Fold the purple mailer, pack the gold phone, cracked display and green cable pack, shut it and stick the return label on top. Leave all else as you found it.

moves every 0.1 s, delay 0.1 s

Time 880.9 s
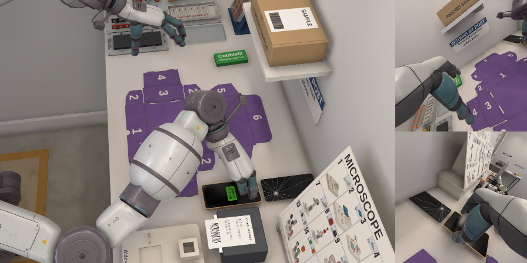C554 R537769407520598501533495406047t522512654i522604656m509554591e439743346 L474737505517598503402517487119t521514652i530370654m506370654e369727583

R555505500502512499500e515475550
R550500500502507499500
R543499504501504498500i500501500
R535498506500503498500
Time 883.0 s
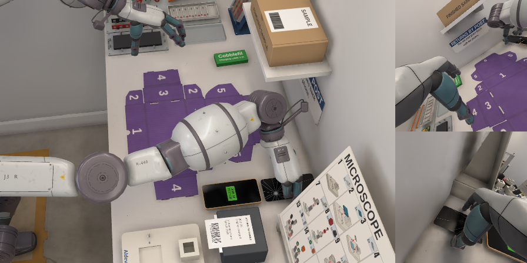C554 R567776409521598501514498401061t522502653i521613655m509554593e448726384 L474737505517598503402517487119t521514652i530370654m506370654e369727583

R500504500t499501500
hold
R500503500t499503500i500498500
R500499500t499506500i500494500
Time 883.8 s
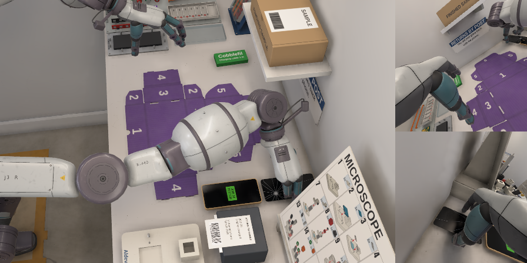C554 R567775409521598501514498401048t521511653i521604655m509554593e448726384 L474737505517598503402517487119t521514652i530370654m506370654e369727583

Rt500510500i501489500
Rt500497500i501489500
Ri501488500
Rt500499500i500499500
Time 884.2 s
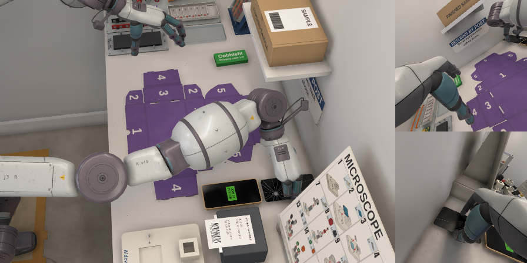C554 R567774409521598501514498401033t522520653i522592655m509554593e448726384 L474737505517598503402517487119t521514652i530370654m506370654e369727583

Rt500507500i500498499m500500498
Rt500513499i500495498m500499496
Rt501514498i501491498
Rt500511499m500500496
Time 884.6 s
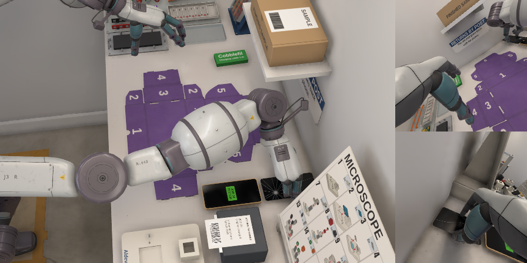C554 R567774409521598501514498401031t522520653i522590654m509554591e448726384 L474737505517598503402517487119t521514652i530370654m506370654e369727583

Rm500500496
Rm500500496
Rm500500496
Rm500500496
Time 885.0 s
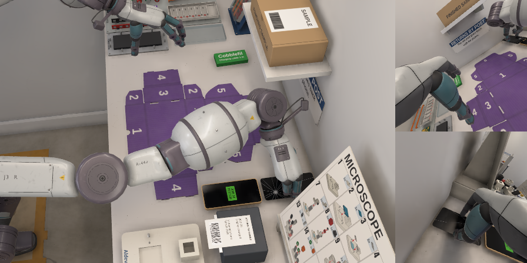C554 R567774409521598501514498401028t522523653i522589654m509554586e448726384 L474737505517598503402517487119t521514652i530370654m506370654e369727583

hold
Rm500500496
hold
R500501500
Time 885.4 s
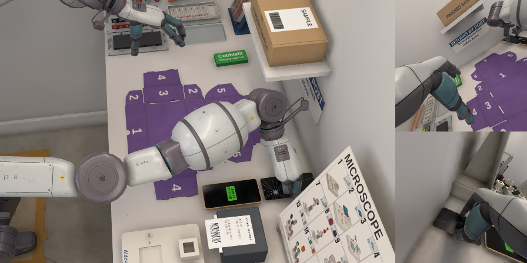C554 R567774409521598501514498401028t522523653i522589654m509554582e448726384 L474737505517598503402517487119t521514652i530370654m506370654e369727583

R497498499m500502498
R494494499
R488492498
R482491497e498510473
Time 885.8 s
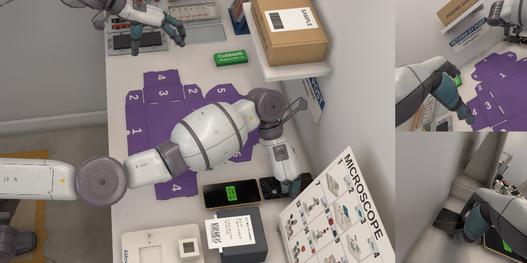C554 R565773409521598501514498401029t522523653i522589654m509555579e448727382 L474737505517598503402517487119t521514652i530370654m506370654e369727583

R477493496
R472494495
R465496495
R461496496500501500500e492515464
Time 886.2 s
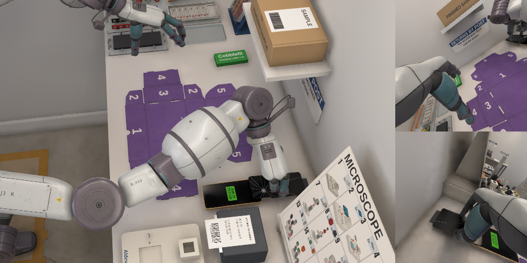C554 R556770407521598501514497401029t522523653i522589654m509556579e446733369 L474737505517598503402517487119t521514652i530370654m506370654e369727583

R465497497e498490459
R470497497e503470459
R472498496501501502500e503465464
R467499496e501465465
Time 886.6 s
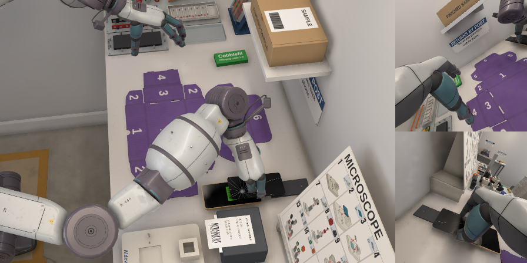C554 R541769406523597500514497401029t522523653i522589654m509556579e445732352 L474737505517598503402517487119t521514652i530370654m506370654e369727583

R460499496e499464465
R464503496e498471472
R477508498e499481485
R490509500e501490496
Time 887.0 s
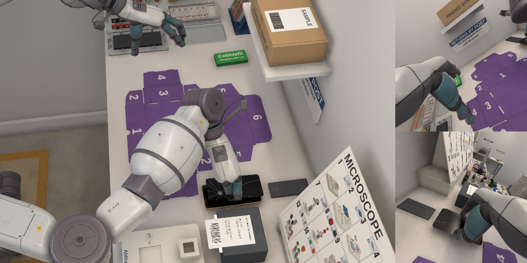C554 R526769404523597500513497401029t522523653i522588654m509556579e444718338 L474737505517598503402517487119t521514652i530370654m506370654e369727583

hold
hold
hold
R499500500500500501500
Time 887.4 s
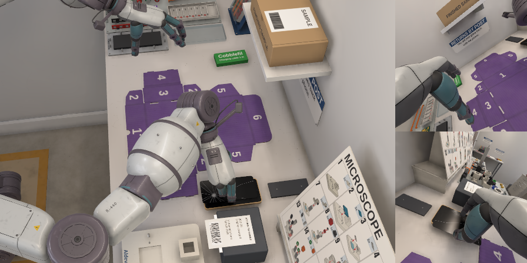C554 R524772404521598501513498401029t522523653i522589654m509556579e444716337 L474737505517598503402517487119t521514652i530370654m506370654e369727583

R500500500
Rt500508499i501493499
Rt500502500i501500500m500499504
Rt500493500i500511501m500500507
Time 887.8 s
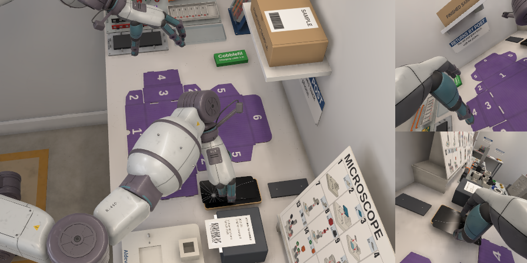C554 R524772404520598501513498401029t522523653i522589654m509556579e444716337 L474737505517598503402517487119t521514652i530370654m506370654e369727583

Rt500488500i499516500m500497511
Rt500487500i499515500m500499510
Rt500492500i499508500m500500507
Rt500497500
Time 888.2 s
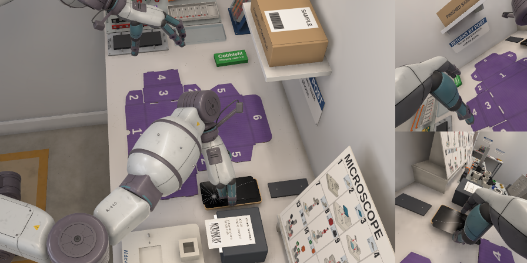C554 R524772404520598501513498401044t522513653i522603655m509553589e444716337 L474737505517598503402517487119t521514652i530370654m506370654e369727583

hold
Rm500500501
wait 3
R499498500500499500500
R499490501498494500500e501484496
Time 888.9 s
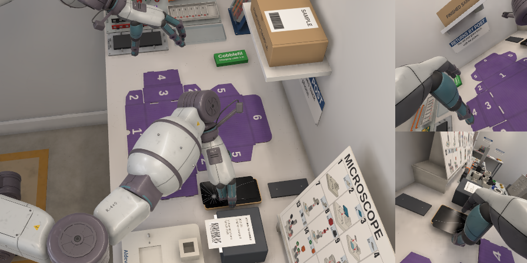C554 R524772404520598501513498401049t522510653i521605655m509554593e444716337 L474737505517598503402517487119t521514652i530370654m506370654e369727583

R498484502496487501500e501467492
R497481504494478502500e499457487
R495483504492470504500e496464483
R494485504491466505500e493473479
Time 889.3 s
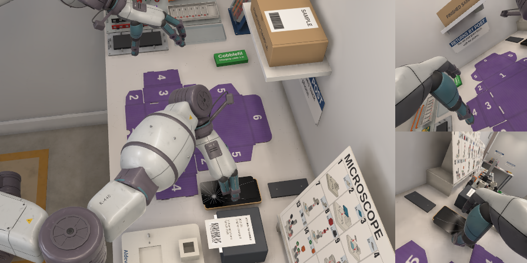C554 R523765405519598498537491407049t522510653i521605655m509554593e445704334 L474737505517598503402517487119t521514652i530370654m506370654e369727583

R495487504492470504500
R498492502496483502500
hold
hold
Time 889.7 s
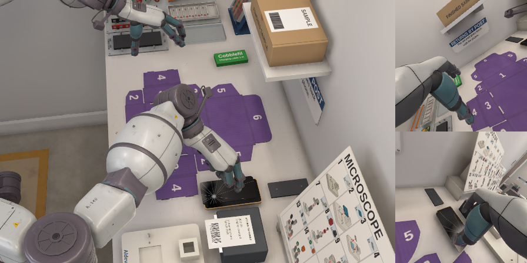C554 R521761406515599494566486427049t522510653i521605655m509554593e442696327 L474737505517598503402517487119t521514652i530370654m506370654e369727583

hold
hold
hold
R499500499
hold
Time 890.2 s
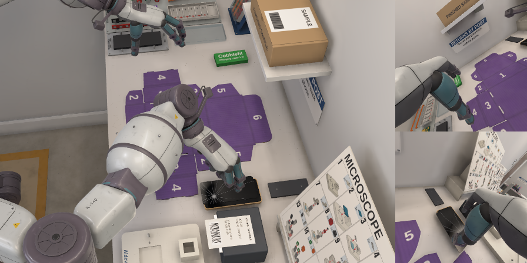C554 R521761406515599495566486426049t522510653i521605655m509554593e442696327 L474737505517598503402517487119t521514652i530370654m506370654e369727583

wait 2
Rt510505501i500507499m500500503
Rt543527497i503523496m499504525
Rt566557481i507548484m497548559
Rt559582458i510560470m497613545
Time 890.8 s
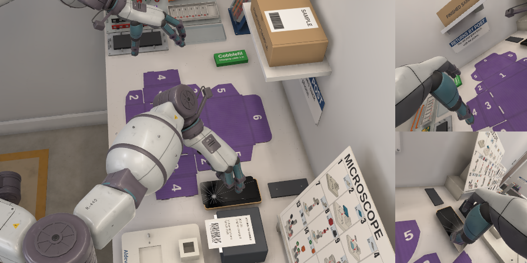C554 R521761406515599495566486426047t535516654i522613654m509554599e442696326 L474737505517598503402517487119t521514652i530370654m506370654e369727583

Rt516590443i510543475m499624510
Rt488567454i510521485
Rt487533475i507507493
Rt491511492i501496504m500503497
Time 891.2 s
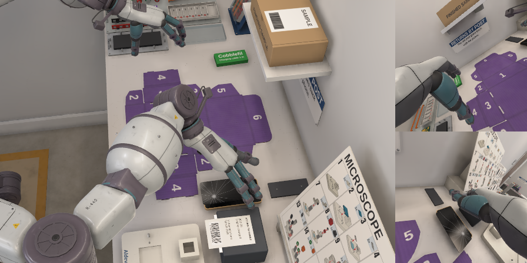C554 R521761406515599495566486426040t587614601i534671626m506677638e442696326 L474737505517598503402517487119t521514652i530370654m506370654e369727583

Rt495489509i491466524m499469517
Rt486471516i487425534m500405513
Rt474454514i492401523m502384475
Rt460445499i498419506m503410444
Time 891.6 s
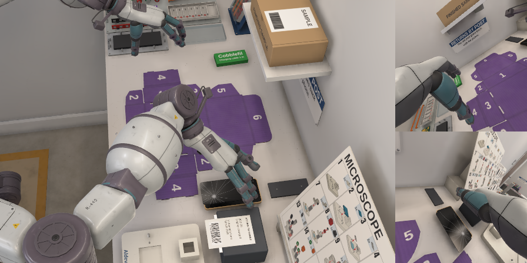C554 R521761406515599495566486426009t574614604i528641648m505645652e442696326 L474737505517598503402517487119t521514652i530370654m506370654e369727583

Rt468459492i501456496m503461452
Rt478474493m501491480
Rt488490496i501495498m500498492
R501500500t494498496i501497499m500499494 Lt500499500i500501500m500501500
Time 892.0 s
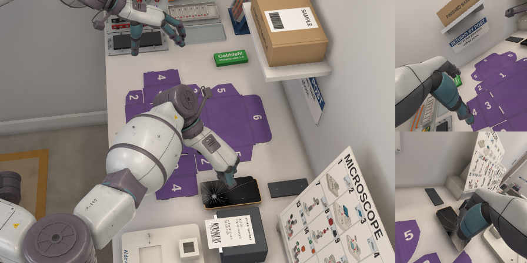C554 R521761406515599495566486426000t537557605i525565655m508555599e442696326 L474737505517598503402517487119t521514652i530370654m506370654e369727583

R504501514499491501500i500498499m500500495 L503508503500500498500t500496501i500504501m500504500
R508502533498478501500t499499497i500499500e504496510 L506520508500500496500t500493501i500507501m500508500
R511503545498471501500e505497512 L508528511500499495500t500491501i500509501m500510500
R512502548498469501500i500497499e505496513 L508528512501499494500t500490500i500510500m500511500
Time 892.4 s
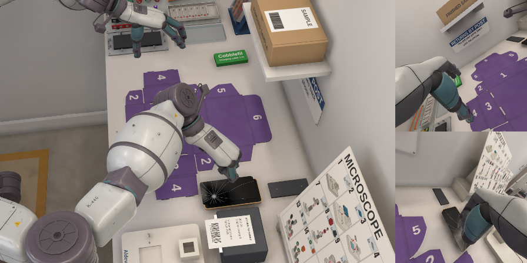C554 R522762412514599496576486437000t531555601i526562654m508554593e443696329 L475741506520598503403520487116t522510653i530375655m506374654e366729583

R512504548499469501500i500499500e504499511 L506520508501499495500t500489500i500510500m500511500
R512502547499469500500e504501511 Lt500489500i500510500m500511500
R513503547499469500500i500499500e505503514 Lt500489500i500510500m500511500
R515503548499470499500i500499500e506503518 Lt500489500i500511500m500511500
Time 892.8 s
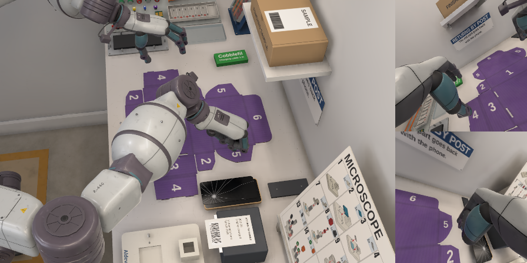C554 R527763433513599498596487477000t530554600i526560654m508555593e445695335 L478749510525597504404526486089t522497653i530388655m506387654e362732585

R521504546500476499500e507504524 Lt500488500i500511500m500511500
R529507543501483499500e509508533 Lt500489500i500511500m500511500
R537508539501491499500e510509543 Lt500490500i500511500m500511500
R541510535e508511547 Lt500491500i500511500m500512500
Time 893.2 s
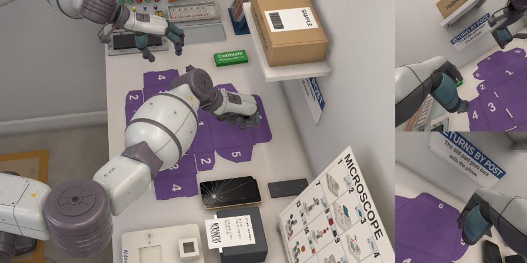C554 R536765452513599501598487512000t530554600i526560654m508555593e448696346 L478749510526597504405526486062t522483653i530401655m506401655e362732585

R543509533501499499500e508512554 Lt500491500i500506500m500505500
R543510532e504514556 Lt500498500i500505500m500505500
R535512526e502514550 Lt500498500
R523516518 Lt500501500m500501500
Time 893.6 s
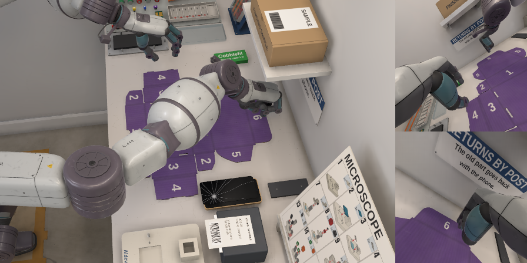C554 R554769467513599502598487515000t530554600i526560654m508555593e452701369 L478749510526597504404526486042t522473653i530411655m506411655e362732585

R512518508 Lt500493499i500505499m500502499
R505518502 Lt500499500i500501500m500501500
R501512500 Lt500498500i500502500
R499506500 Li500498500m500499500
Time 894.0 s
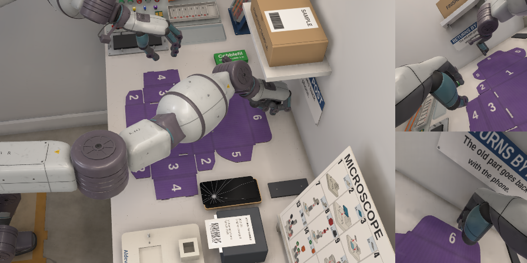C554 R560775472513599502598486515000t530554600i526560654m508555593e451706380 L478749510526597504405526486036t522471653i530415654m506413654e362732585

R500500500 Lm500499500
Lm499500500
Lm500501500
R494500499
